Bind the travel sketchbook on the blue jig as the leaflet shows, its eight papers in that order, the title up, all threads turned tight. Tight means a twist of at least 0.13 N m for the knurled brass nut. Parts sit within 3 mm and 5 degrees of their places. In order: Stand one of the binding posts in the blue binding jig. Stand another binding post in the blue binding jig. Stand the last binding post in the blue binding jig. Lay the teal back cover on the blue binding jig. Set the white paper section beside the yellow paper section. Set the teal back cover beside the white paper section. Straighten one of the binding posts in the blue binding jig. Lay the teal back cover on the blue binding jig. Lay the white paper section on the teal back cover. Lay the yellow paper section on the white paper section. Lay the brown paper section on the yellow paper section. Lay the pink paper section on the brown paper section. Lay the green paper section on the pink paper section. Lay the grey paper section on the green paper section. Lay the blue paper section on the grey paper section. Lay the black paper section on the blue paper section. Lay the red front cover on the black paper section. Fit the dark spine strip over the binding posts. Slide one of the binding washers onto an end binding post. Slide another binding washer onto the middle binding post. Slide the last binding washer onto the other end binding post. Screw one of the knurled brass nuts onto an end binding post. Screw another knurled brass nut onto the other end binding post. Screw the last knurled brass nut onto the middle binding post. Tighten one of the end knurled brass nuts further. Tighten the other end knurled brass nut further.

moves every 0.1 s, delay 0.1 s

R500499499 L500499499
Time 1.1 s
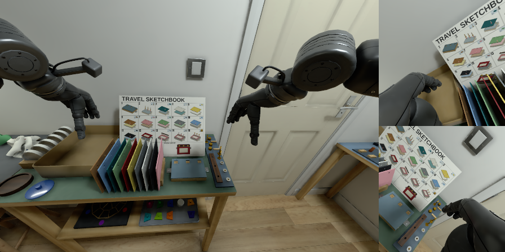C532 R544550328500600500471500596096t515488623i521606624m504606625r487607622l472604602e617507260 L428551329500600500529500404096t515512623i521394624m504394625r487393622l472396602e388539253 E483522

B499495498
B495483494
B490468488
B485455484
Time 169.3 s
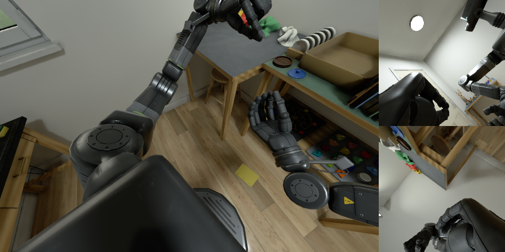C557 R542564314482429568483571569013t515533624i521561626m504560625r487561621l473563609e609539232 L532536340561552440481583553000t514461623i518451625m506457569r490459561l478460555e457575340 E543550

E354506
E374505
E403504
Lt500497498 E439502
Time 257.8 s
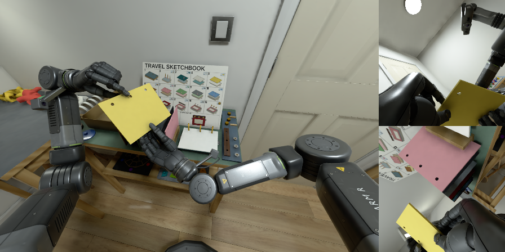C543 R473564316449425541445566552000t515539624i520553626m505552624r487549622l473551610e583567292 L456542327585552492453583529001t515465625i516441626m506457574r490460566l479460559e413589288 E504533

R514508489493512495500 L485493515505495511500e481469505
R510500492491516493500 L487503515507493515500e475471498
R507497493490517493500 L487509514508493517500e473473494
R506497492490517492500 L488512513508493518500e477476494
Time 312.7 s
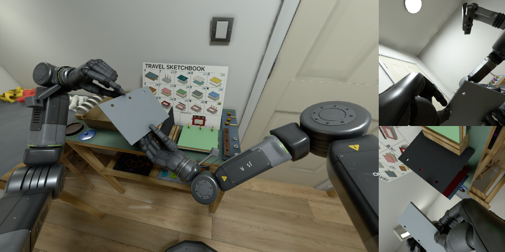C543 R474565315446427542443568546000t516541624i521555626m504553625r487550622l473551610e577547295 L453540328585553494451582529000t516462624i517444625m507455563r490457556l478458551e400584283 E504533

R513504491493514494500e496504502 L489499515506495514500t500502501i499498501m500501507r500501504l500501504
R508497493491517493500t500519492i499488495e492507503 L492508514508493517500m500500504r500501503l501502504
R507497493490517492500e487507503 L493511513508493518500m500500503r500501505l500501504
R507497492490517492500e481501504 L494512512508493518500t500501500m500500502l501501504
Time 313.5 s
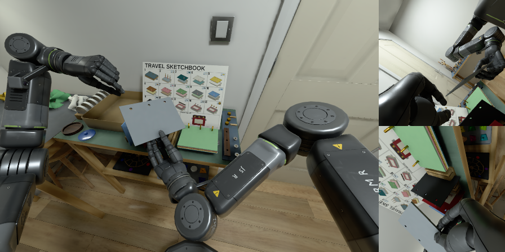C543 R481567311458450576478586545000t515541624i520555625m504553625r487549621l473551610e568548297 L445546340557581517419550531001t515465625i516441626m507457571r490460565l479461559e397569286 E504533

R507496494491517493500 L495513512508493518500m500500502
R507496494491517493500 L495513513508493518500m499500502
R506497494490517492500e472498500 L495513513508493518500m499499502
R506497494490517492500e469472496 L495515513508493517500
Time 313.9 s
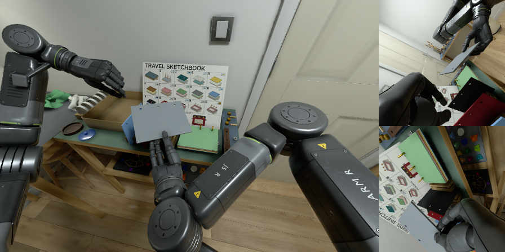C543 R484567310472463589496593537000t515541624i520555625m504553625r487549621l473551610e559548298 L442552346535589529408527527001t515465625i516441626m506457574r490460566l479461559e396565286 E504533

R506496495491517492500t499518493i500487495r501498499e468451491 L496519512507493517500
R507495495492518492500e469446487 L496527511507494515500
R507497495491518492500e473456486 L498535508506495512500
R507498495490517492500e477465486 L499536505503497507500
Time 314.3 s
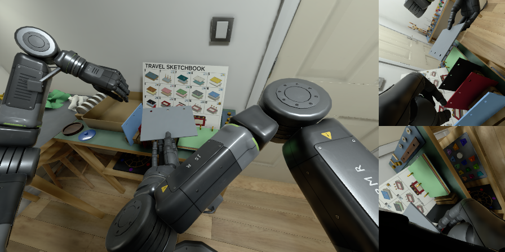C543 R487566308490476597514596525000t515541624i520555625m504553625r487549621l473551610e547534295 L439561351513591540402505520002t515465625i516441626m506456575r490460566l479461559e394565285 E504533

R506497496490517492500e479472487 L500529502
R506497496490517492500e481478487 L501517499500500501500
R507496496490517493500e483481488 Le496502497
R508499495490517493500e485484489
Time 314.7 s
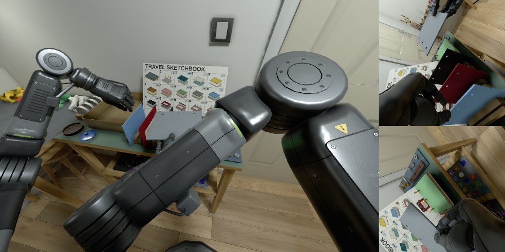C543 R490566307510489599528596508000t515541624i520555625m504553625r488549621l473551610e539522290 L439571352508591541402500518002t515465625i516441626m506456575r490460566l479461559e393570282 E504533

R509500497490517494500e488488491
R515511499488514497500e499501500 L501499499
R521523502486510502500e515513510
R526533506487504509500e531518516
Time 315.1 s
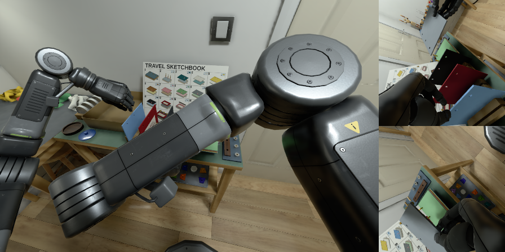C543 R495569306529502596534593488000t515541624i520555625m504553625r488549621l473551610e536518287 L439571352508591541402500518002t515465625i516441626m506456575r490460566l479461559e392570282 E504533

R528538507490498514500e543528519
R524535506494495515500e547534519
R518527504496494512500m501497499r500499499e538530513
R510514502498496507500
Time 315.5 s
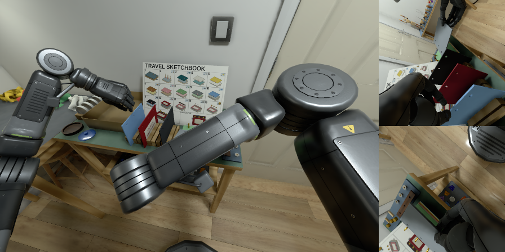C543 R504583309526519595519595476000t515541624i520555625m504553625r488549621l473551610e550528294 L439572352508591541402500518002t515465625i516441626m506456575r490460566l479461559e392570281 E504533

R504505500
hold
hold
hold
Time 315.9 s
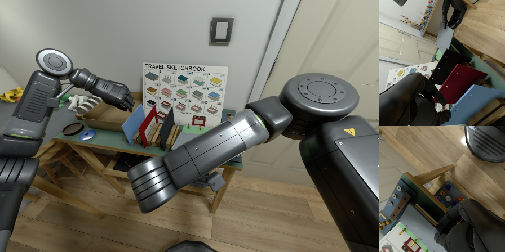C543 R505586310522521595516596475000t515541624i520555625m504553625r487550621l473551610e556532295 L439572352508591541402500518002t515465625i516441626m506456575r490460566l479461559e392570281 E504533

R503497513505500500500e501492498
R505496527510499500500e501483495
R507496536510499500500e505483495
R507498534506499500500
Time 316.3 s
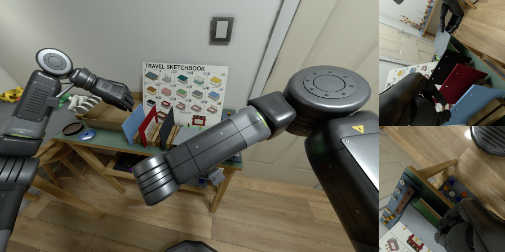C543 R506585316522513597516597483000t515541624i520555625m504553625r487550621l473551610e556529294 L439571352508591541402500518002t515465625i516441626m506456575r490460566l479461559e392570281 E504533

R507502529
R506505522
R504505511
hold
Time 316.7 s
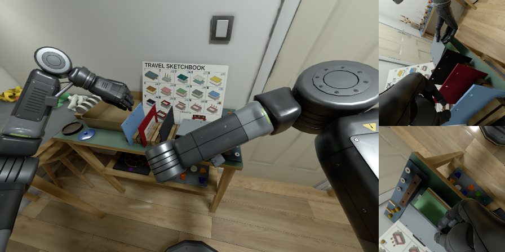C543 R508586326522511597516598486000t515541624i520555625m504553625r487550621l473551610e559527294 L439571352508591541402500518002t515465625i516441626m506456575r490460566l479461559e392569281 E504533

hold
hold
R500503499501500500500
R500506499
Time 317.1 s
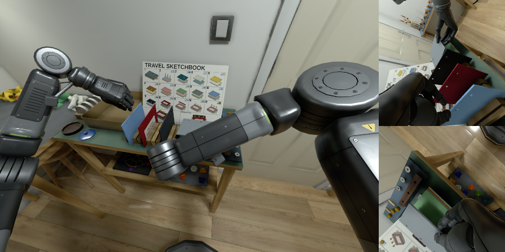C543 R508586327521511597516598486000t515541624i520555625m504553625r487550621l473551610e560528294 L439571352508591541402500518002t515465625i516441626m506456575r490460566l479461559e392569281 E504533

R500508499
R501507499
R501507499
R501507499
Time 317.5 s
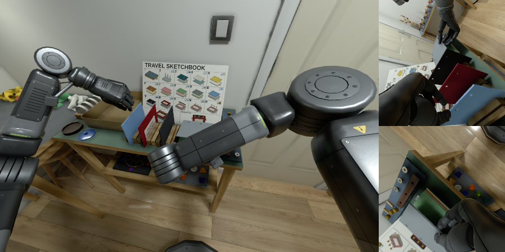C543 R508590327521510597516598487000t515541624i520555625m504553625r487550621l473551610e559529294 L439571352508591541402500518002t515465625i516441626m506456575r490460566l479461559e392569281 E504533

hold
hold
R501499499
hold
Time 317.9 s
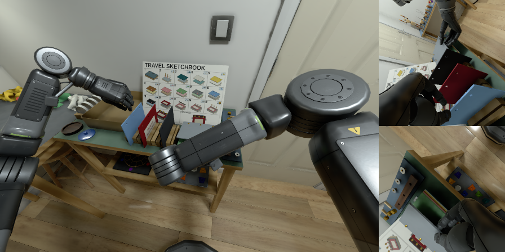C543 R508591327521510597516598487000t515541624i520555625m504553625r487550621l473551610e559531295 L439571352508591541402500518002t515465625i516441626m506456575r490460566l479461559e392569281 E504533

hold
R500502500498500500500 L502508499
R500505500497500501500 L503517499
R500504500497500501500 L502523499
L501519499
L501511499
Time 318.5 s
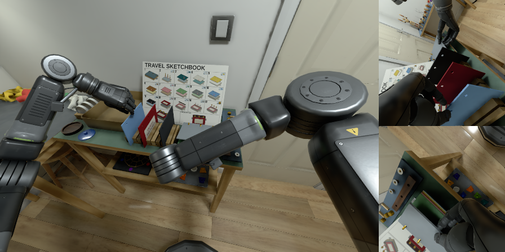C543 R508593327521513597515597484000t515541624i520555625m504553625r487550621l473551610e559532295 L439576352508591541402500518002t515465625i516441626m506456575r490460566l479461559e391572280 E504533

hold
hold
Rt499514495i500490496m500498499r500499500 Lt500497500i500503500
Rt500505499i500497499m500499500r500499500 L501499499t499494500i500506500
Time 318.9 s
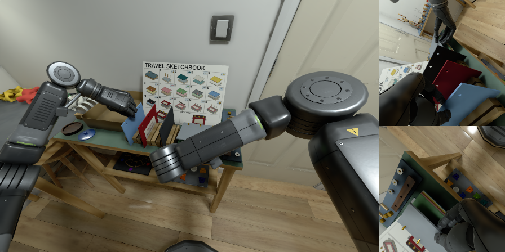C543 R508593327521513597515597483000t515541624i520555625m504553625r487550621l473551610e559532295 L439580352508591541402500518002t515465625i516441626m506456575r490460566l479461559e391574279 E504533

Rt500499500i500501500m500501500r500501500l500501500
Rt500499500i500501500l500502500 Lt500495500i501506500
Rt500498500i500502500m500502500r500503500l500503500 Lt501496498i501505498
Rt500498500i500502500m500503500r500503500l500503500 Lt501491496i502511496m501500497r500500498l500499498
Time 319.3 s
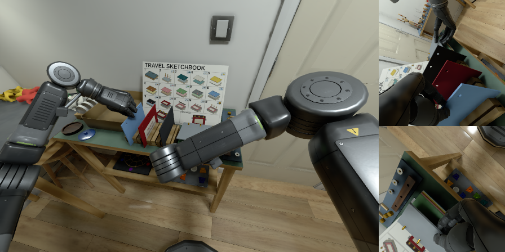C543 R508593327521513597515597483002t515539625i520557626m504554625r487551621l473553610e559532295 L439580352508591541402500518000t515461625i516445626m506456575r490460566l479461559e391574279 E504533

Rt500494500i500505500m500506500r500507500l501506500 Lt502484493i503515493r500500497l501500497
Rr500508500l500506500 Lt502481493i502513494m500500497l501499497
R501499499l500505500 Lm500500497r500500497l501499497
Ri501500500m500505501l499505500 Lt501483494m500500497r500500497
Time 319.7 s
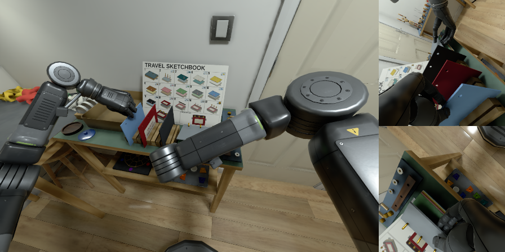C543 R508593327521513597515597483011t515534625i520561626m504557625r487559621l473559609e559532295 L439580352508591541402500518000t515460624i517447626m506456571r490460563l479461556e391574279 E504533

R501500498i501499500 L501496499t502485494m500500497l500500498
R500499490m499505501r500502500 L500484499i503515493m500500497r500500497l500500498
R498497482 L500469499
R495490474m499505502 L499453499i503515494m500500497r500499497l500499498
